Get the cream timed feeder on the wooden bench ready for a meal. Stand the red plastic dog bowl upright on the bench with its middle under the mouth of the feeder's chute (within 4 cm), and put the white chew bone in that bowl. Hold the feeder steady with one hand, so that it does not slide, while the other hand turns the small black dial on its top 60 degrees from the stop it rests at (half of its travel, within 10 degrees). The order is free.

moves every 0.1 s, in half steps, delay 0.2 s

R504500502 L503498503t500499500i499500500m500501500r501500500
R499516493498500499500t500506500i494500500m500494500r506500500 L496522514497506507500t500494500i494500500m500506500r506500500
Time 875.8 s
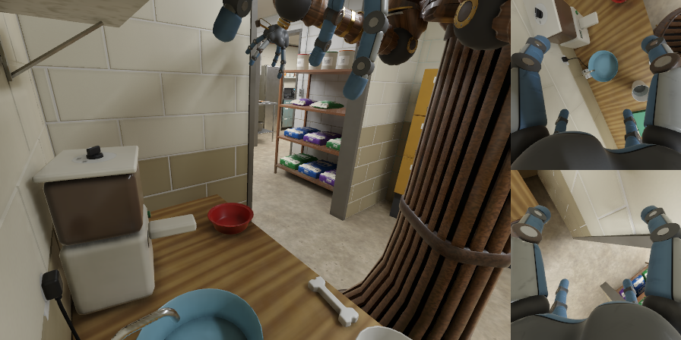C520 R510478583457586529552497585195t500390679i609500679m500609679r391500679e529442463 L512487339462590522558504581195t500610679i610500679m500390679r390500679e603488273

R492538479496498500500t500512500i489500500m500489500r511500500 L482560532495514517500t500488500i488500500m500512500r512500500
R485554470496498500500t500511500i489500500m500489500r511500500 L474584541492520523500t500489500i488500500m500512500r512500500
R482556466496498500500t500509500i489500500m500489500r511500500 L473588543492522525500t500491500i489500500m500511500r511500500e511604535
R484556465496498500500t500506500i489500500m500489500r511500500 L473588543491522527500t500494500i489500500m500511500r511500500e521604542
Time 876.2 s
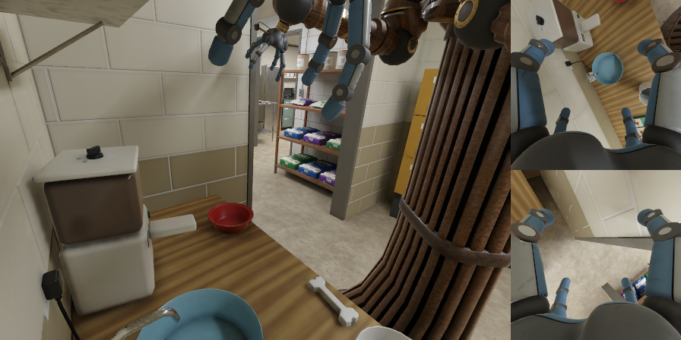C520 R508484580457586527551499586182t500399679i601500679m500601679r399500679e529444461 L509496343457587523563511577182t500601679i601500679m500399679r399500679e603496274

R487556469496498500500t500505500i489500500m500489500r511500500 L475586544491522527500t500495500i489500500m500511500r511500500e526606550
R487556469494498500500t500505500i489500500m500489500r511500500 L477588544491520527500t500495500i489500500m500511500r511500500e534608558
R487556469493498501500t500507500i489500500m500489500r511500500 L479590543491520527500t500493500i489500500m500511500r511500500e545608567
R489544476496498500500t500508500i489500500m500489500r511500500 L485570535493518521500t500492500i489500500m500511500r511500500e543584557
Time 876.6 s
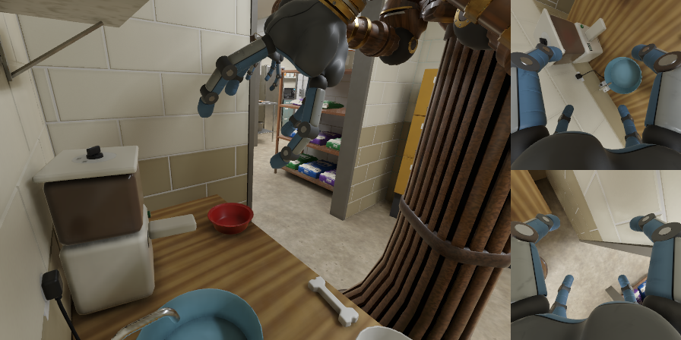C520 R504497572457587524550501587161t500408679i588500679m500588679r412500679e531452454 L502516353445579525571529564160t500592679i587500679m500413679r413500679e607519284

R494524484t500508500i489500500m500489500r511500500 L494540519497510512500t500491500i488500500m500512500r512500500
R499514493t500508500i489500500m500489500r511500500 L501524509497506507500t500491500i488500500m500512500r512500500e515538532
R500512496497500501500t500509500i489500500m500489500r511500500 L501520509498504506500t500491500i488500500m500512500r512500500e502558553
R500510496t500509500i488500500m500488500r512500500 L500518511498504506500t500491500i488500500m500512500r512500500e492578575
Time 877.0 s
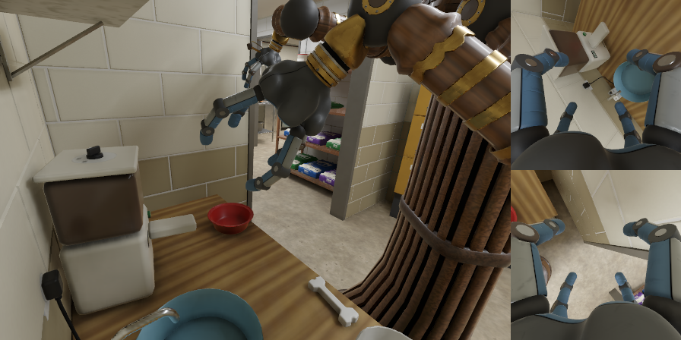C520 R501505567457588521549503587138t500417679i575500679m500575679r425500679e533457450 L498529359438573529573541554137t500582679i574500679m500426679r426500679e616537295

R500510496t500509500i488500500m500488500r512500500 L500518511498504506500t500491500i488500500m500512500r512500500e486586594
R498512495t500509500i488500500m500488500r512500500 L501518509498504506500t500490500i488500500m500512500r512500500e480588609
R498512495498498499500t500511500i487500500m500487500r513500500 L501518509498504506500t500488500i488500500m500512500r512500500e478580614
R500512494t500512500i487500500m500487500r513500500 L501520509498504506500t500488500i488500500m500512500r512500500e478568614
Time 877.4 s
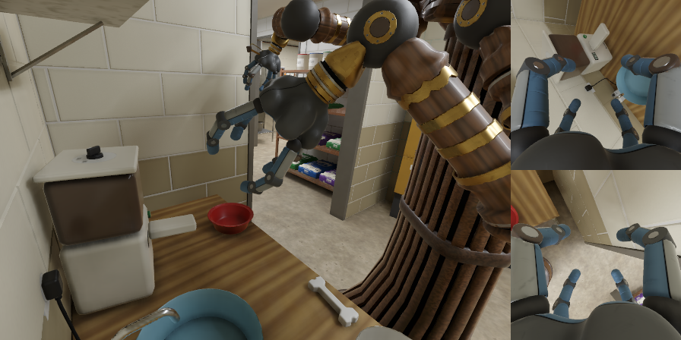C520 R500508565456588520549504587114t500428679i561500679m500561679r439500679e533458449 L498534360435570530573546551112t500571679i560500679m500440679r440500679e616553311

R500512494t500512500i487500500m500487500r513500500 L502522510496504505500t500488500i487500500m500513500r513500500e478558619
R499514493497500501500t500513500i487500500m500487500r513500500 L504524510496504505500t500487500i487500500m500513500r513500500e477550625
R497516492t500513499i494500499m500494499r506500499 L503528512496504505500t500487500i494500500m500506500r506500500e477540627
R497516492t500513499i494500499m500494499r506500499 L503530512494506504500t500487500i494500500m500506500r506500500e477530625
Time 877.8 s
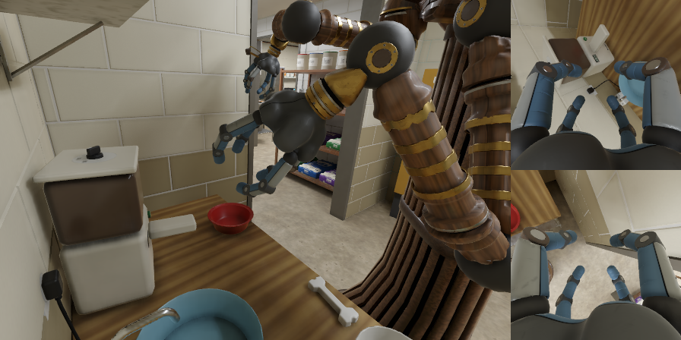C520 R499511563457588519549505587084t500442679i546500679m500546679r454500679e534459447 L498539362434568532573550547082t500556679i546500679m500454679r454500679e612569338

R498516490t500513500i496500500m500496500r504500500 L503530512494506504500t500493499i497500499m500503499r503500499e480520620
R498518490498498499500t500503499i493500498m500493498r507500498 L503530512494504504500t500493497i485500495m500515495r515500495e482512610
R498518490t500500501i499500500m500499500r501500500 L504532510492504503500t500496500i499500500m500501500r501500500e485506602
R494528484497500501500t500503500i499500500m500499500r501500500 L508548517487508499500t500496499i495500498m500505498r505500498e492498607
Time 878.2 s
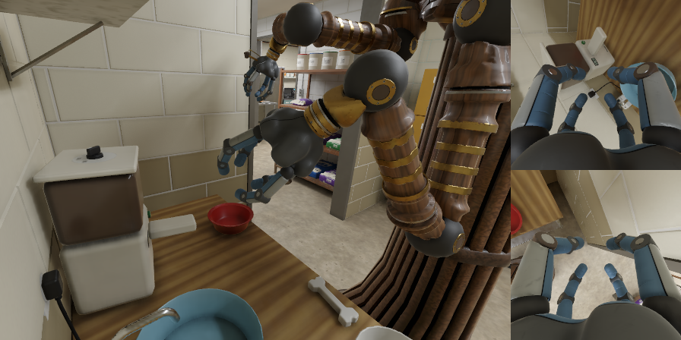C520 R498515561456588518548506587061t500459679i539500679m500539679r461500679e535461445 L497545365432566533573554542061t500542679i538500679m500462679r462500679e607577368

R490540476496500500500t500510497i489500496m500489496r511500496 L514568523481510494500t500489497i488500495m500512495r512500495e501492616
R488548471496498500500t500502500i500500501m500501501r499500501 L520580526475510492500t500499500i504500501m500496501r496500501e512486620
R485554468496498500500t500502500i498500500m500498500r502500500 L526588526471512492500t500498500i499500500m500501500r501500500e525482615
R485556468494498500500t500498501i506500502m500506502r494500502 L534590523471512492500t500505503i511500504m500489504r489500504e540476606
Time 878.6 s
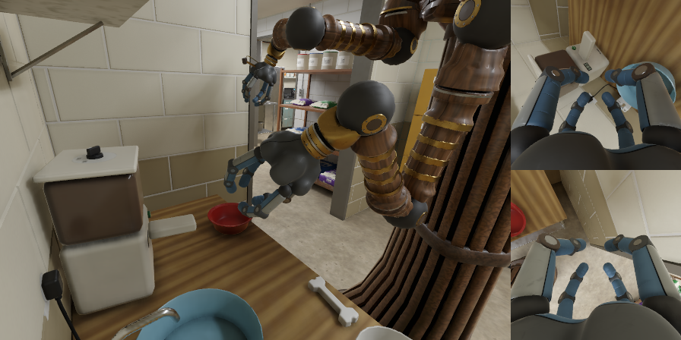C520 R496522556457589516548508587049t500464677i532500677m500533677r468500677e536464443 L499559368435570530576558530042t500534676i528500675m500472675r472500675e605577395

R485554468493498501500t500500501i504500501 L541590522472512490500e550474593
R484554465495498502500m500503501r497500501 L544590519472512490500e557472581
R484556465496498500500 L543590516471512492500e563470568
R484554465496498500500 L546588515471512492500e566468559
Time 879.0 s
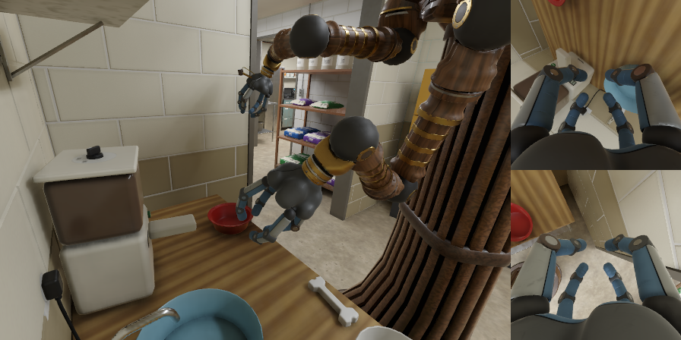C520 R492535548456589511547512588055t500462679i537500679m500537678r463500678e539470438 L507579373442578521581558510054t500537679i536500678m500464678r464500678e614571421

R484554465496498500500 L550586515472512490500e569466553
R486556466494496500500 L556580511472510490500e566466543
R486556466 L561568504474508489500e557466539
R484554465496498500500 L565556501479508487500e537466542
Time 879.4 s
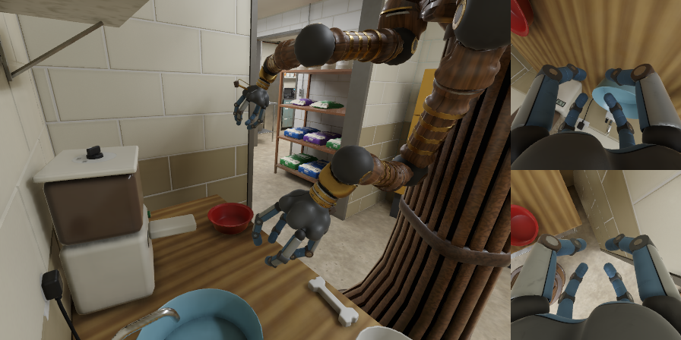C520 R487548540456590507545515588056t500462679i537500679m500538679r462500679e542476435 L518600376448585510584553490056t500538679i538500679m500462679r462500679e628563436

R484554465493498501500 L564544499485506483500e514468543
R484554465 L565536495490502483500e501468544
R483556464496498500500 L569530492490502483500e502468542
R484556465494498499500 L569528490490502483500e503470538
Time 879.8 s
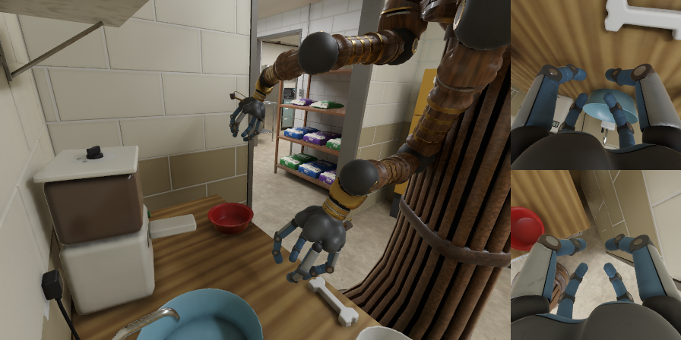C520 R483561532456590503544519588056t500462679i537500679m500538679r462500679e545481432 L532612376458591500588541478056t500538679i538500679m500462679r462500679e638555446

R486554466496498500500 L571526491490502483500e500470537
R484552465496498500500 L571524491489502485500e497468538
R485552468496498500500 L569522490489502485500e502472531
R489540474496498500500 L552518494493502486500e506482516
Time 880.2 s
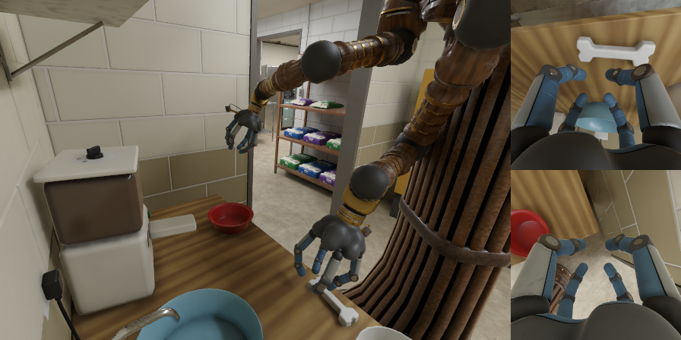C520 R479573524457590499543522588056t500462679i538500679m500538679r462500679e547486431 L548619374469595494592529474056t500538679i538500679m500462679r462500679e639548455

R495518485 L525508498e503494503
R500502496499500502500 L510502498499500497500
hold
hold
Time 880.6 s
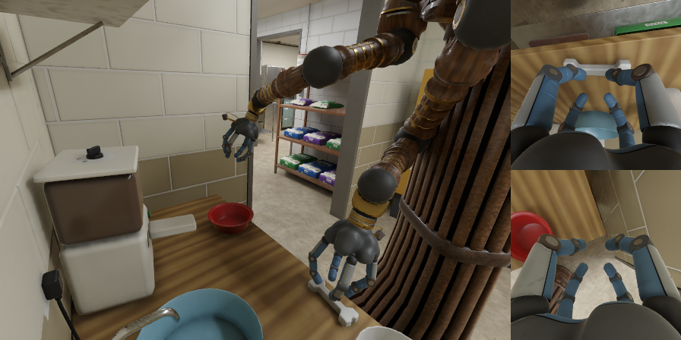C520 R477581520457590496542524588056t500462679i538500679m500538679r462500679e548489430 L557622372476597490594521471056t500538679i538500679m500462679r462500679e640543459

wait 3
R504498502
hold
R504498500
hold
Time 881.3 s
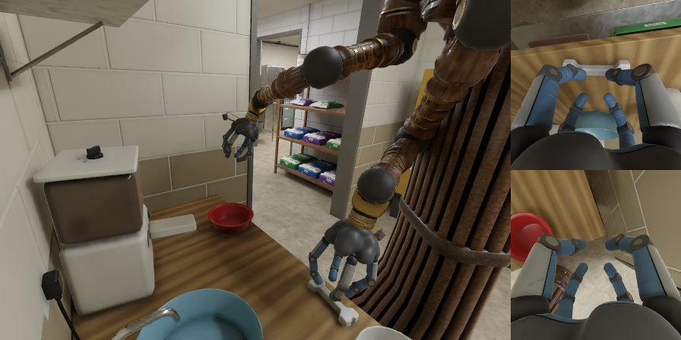C520 R477580520456590496542524588056t500462679i538500679m500538679r462500679e548489430 L558622372476597490594520471056t500538679i538500679m500462679r462500679e640543459

hold
R502498501
Re506524502
Re520556498
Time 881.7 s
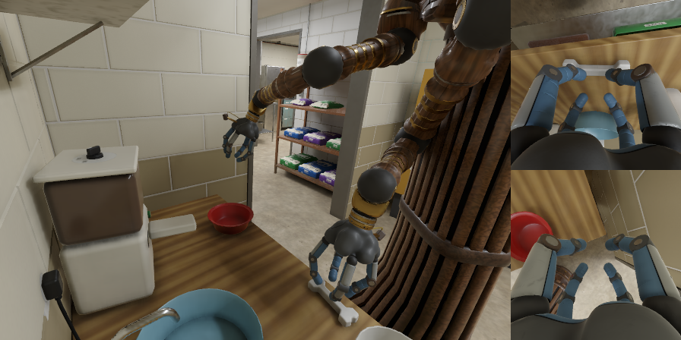C520 R477580520456590496542524588056t500462679i538500679m500538679r462500679e548489430 L558622372476597490594520472056t500538679i538500679m500462679r462500679e640543459

Re529574499
Re529574504
Re527572507
Re528572512
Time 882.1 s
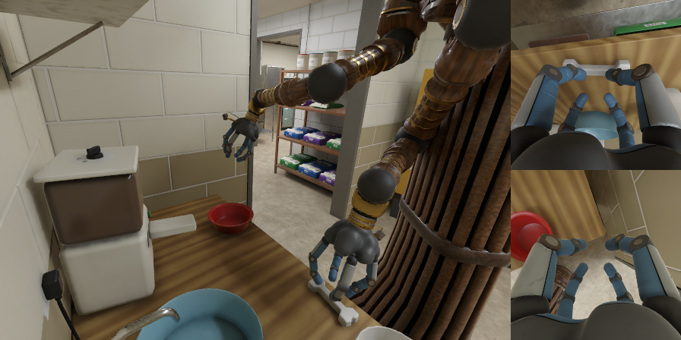C520 R477580520456590496542524588056t500462679i538500679m500538679r462500679e552499430 L558622372476597490594520472056t500538679i538500679m500462679r462500679e640543459

Re528570516
Re529568519
Re529568523
Re530566528
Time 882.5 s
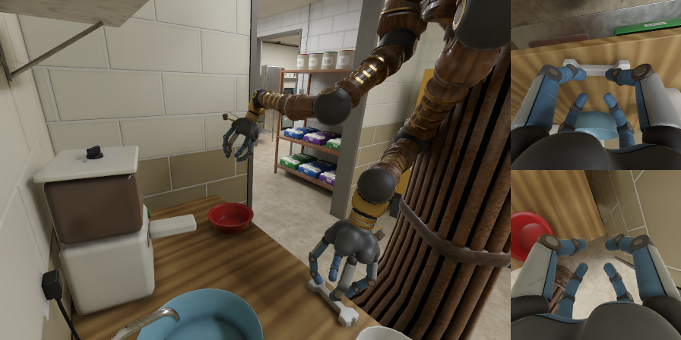C520 R477580520456590497542524588056t500462679i538500679m500538679r462500679e559515432 L558622372476597490594520471056t500538679i538500679m500462679r462500679e640543459

Re529562530
Re528560531
Re526560535
Re527558538
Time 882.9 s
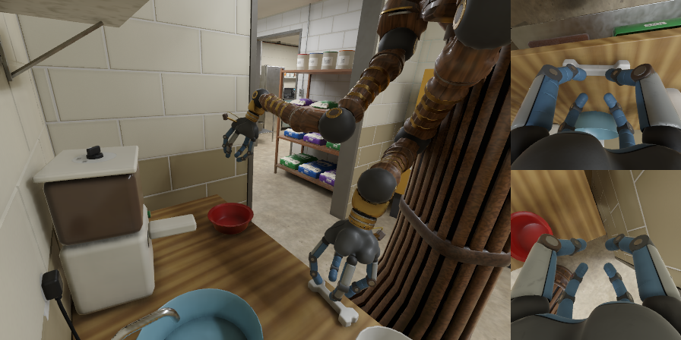C520 R477580520456590497542524588056t500462679i538500679m500538679r462500679e566529437 L558622372476597490594520472056t500538679i538500679m500462679r462500679e640543459

Re526554541
R503498499e525550543
Re524548545
Re524546547
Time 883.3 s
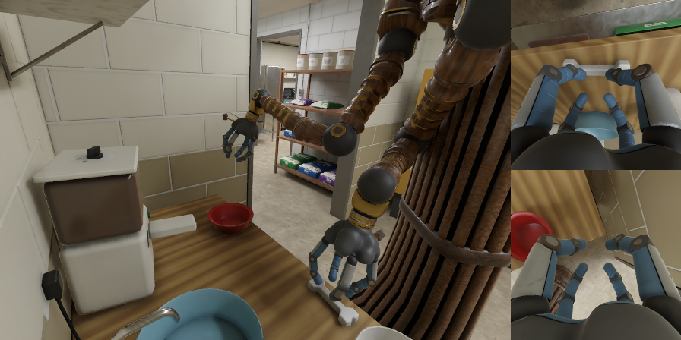C520 R477580520457590497542524588056t500462679i538500679m500538679r462500679e573542445 L558622372476597490594520472056t500538679i538500679m500462679r462500679e640543459

Re523542549
Re523538549
Re520536550
Re520534550
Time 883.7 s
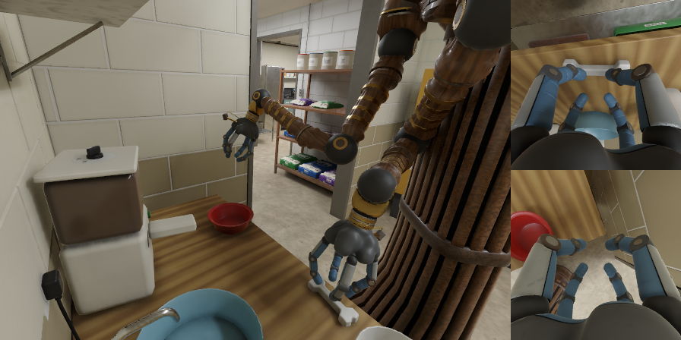C520 R477580520456590497542524588056t500462679i538500679m500538679r462500679e579553455 L558622372476597490594520471056t500538679i538500679m500462679r462500679e640544459

Re518530549
Re516526548
Re516524548
Re515522546
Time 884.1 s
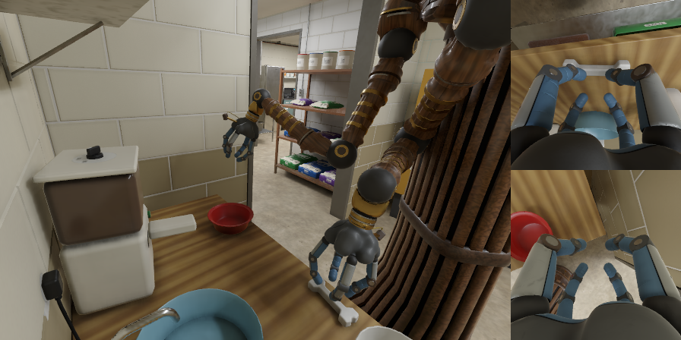C520 R477580520456590497542524588056t500462679i538500679m500538679r462500679e584560465 L558622372476597490594520471056t500538679i538500679m500462679r462500679e640543459

Re514518545
Re513516542
R503500499e511514540
Re510512539
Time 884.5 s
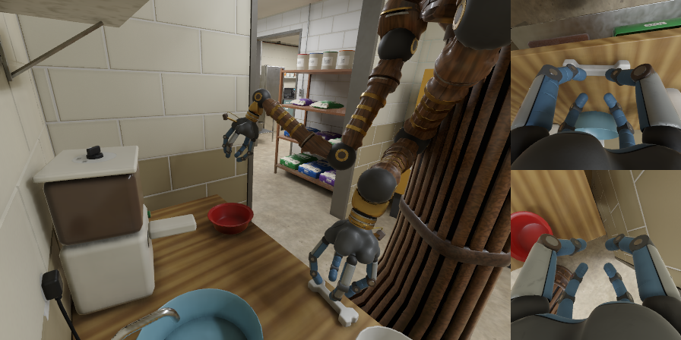C520 R477580520456590497542524588056t500462679i538500679m500538679r462500679e587565476 L558622372476597490594520471056t500538679i538500679m500462679r462500679e640543459

Re509510536
Re507508534
Re506508533
Re506506531 L503500499
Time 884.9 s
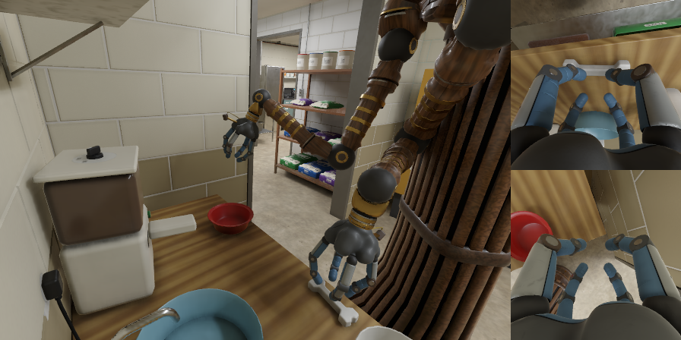C520 R477580520456590497542524588056t500462679i538500679m500538679r462500679e590568484 L558622372476597490594520471056t500538679i538500679m500462679r462500679e640543459

Re505504528
hold
hold
hold
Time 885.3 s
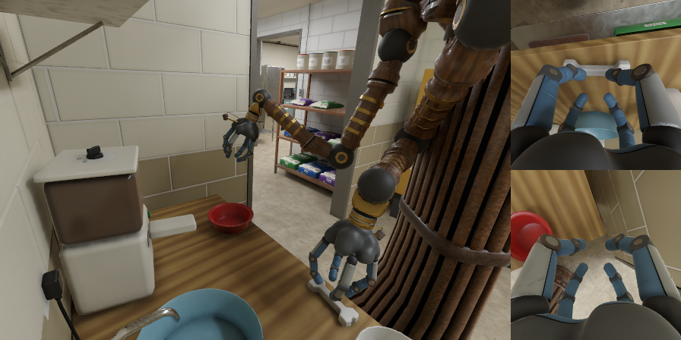C520 R477580520456590497542524588056t500462679i538500679m500538679r462500679e592570491 L558622372476597490594520471056t500538679i538500679m500462679r462500679e640543459

L504520500
L506538500
L506538500e498502499
L504530500
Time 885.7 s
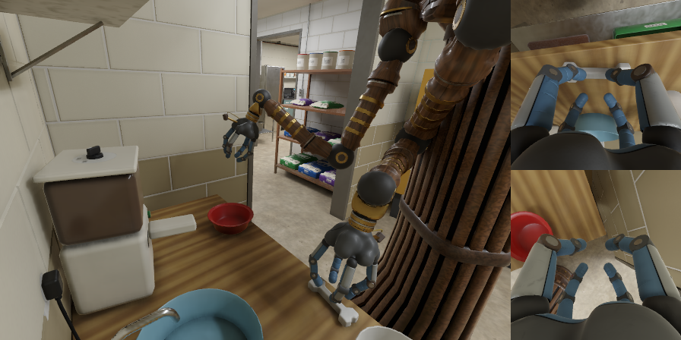C520 R477580520456590496542524588056t500462679i538500679m500538679r462500679e592570491 L558625373476597490594520472056t500538679i538500679m500462679r462500679e641543459

L503526499
L501524498
L501514498
hold
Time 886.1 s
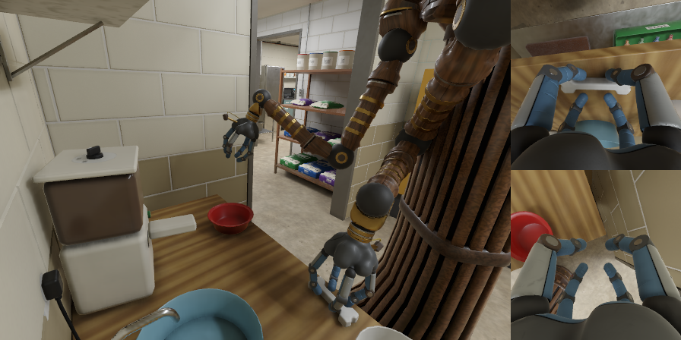C520 R477580520456590496542524588056t500462679i538500679m500538679r462500679e592570491 L559632373476597490594520472055t500537678i538500679m500462679r462500679e641544458

L500508500
Lt500504502
hold
Lt500505502
Lt500502502i498500500m500502500r502500500
Lt500495501i492500500m500508500r508500500
Lt500491501i489500500m500511500r511500500
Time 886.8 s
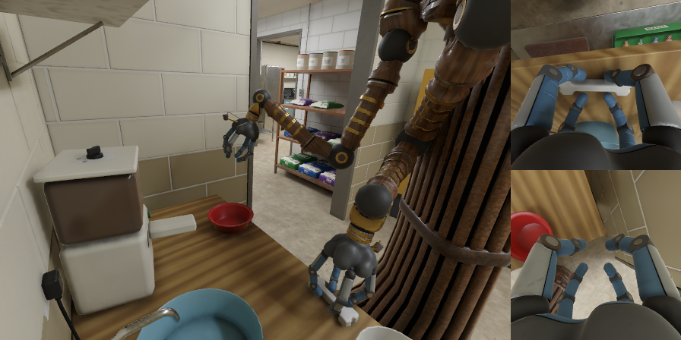C520 R477580520456590496542524588056t500462679i538500679m500538679r462500679e592570491 L559632372477597490594519471053t500535677i538500678m500462679r462500679e641545457

Lt500491501i489500500m500512500r512500500
Lt500491501i489500500m500512500r512500500
Lt500501501i492500500r506500500
Lt500495497i489500494m501512493r513501493
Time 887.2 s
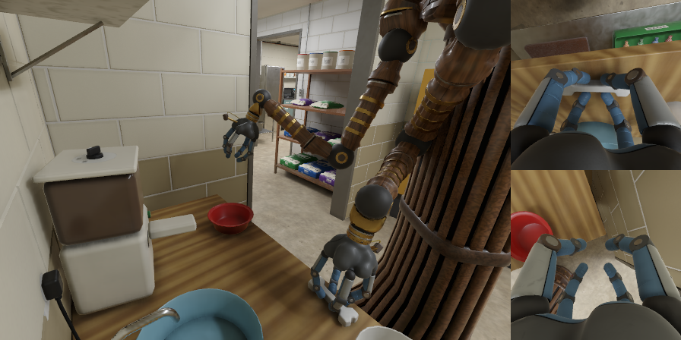C520 R477580520456590496542524588056t500462679i538500679m500538679r462500679e592570491 L559633372477597490594520471033t500525678i527500679m500472679r472500679e641545457

L500506500t500486491i477500485m501525483r526502483
L501502498t500479486i469499478m502532476r534502476
L500484500i473496481m503529480r530504479
L496462500499500502500i477492485m505525484r526508483e496492509
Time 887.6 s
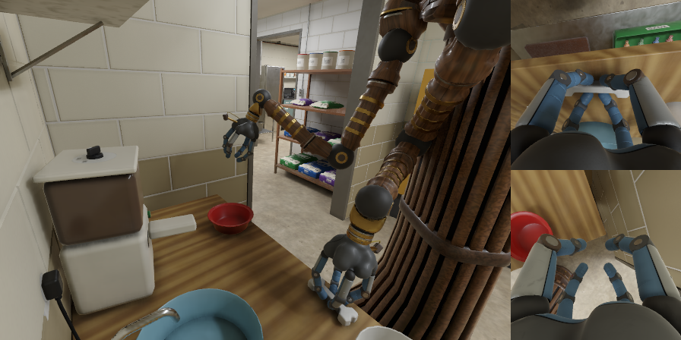C520 R477580520456590496542524588056t500462679i538500679m500538679r462500679e592570491 L559633372476597490594520472025t500522677i521504676m497478677r478497677e641545457

L477448503498500506500t500487493i484489491m505516492r516511491e493490512
L456444505496500509500t500489494i487488493m506513494r514513493e492494508
L442444508495500513500t500486492i484488490m506517491r517514490e491498505
L438448508496502514500t500483490i480488487m506521488r521514487e486502503
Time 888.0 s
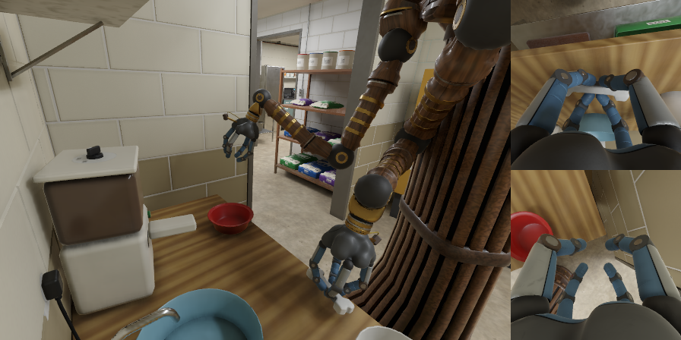C520 R477580520456590496542524588056t500462679i538500679m500538679r462500679e592570491 L555624373474596489593522471022t500521676i519506675m497480675r480494675e640543459

L431454508502504512500t500481488i477488485m507524485r524515484e470518489
L423460508508506506500i477487485r524516484e450538474
L414468509516508503500i477486485e427556456
L407476509524510499500m508523486r524517484e412566437
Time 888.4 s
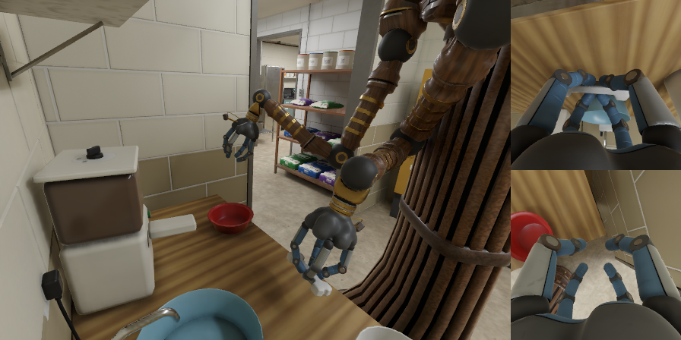C520 R477580520456590496542524588056t500462679i538500679m500538679r462500679e592570491 L539613376466593489591529469022t500522676i519505675m497481675r480495675e637545459

L405478508527510498500i477485485r524518484e404566424
L408480507527512498500t500480488m509523486r524519484e404558418
L413482511527512498500i477484484m509522486r524520484e411550417
L418482513526510500500e417540419
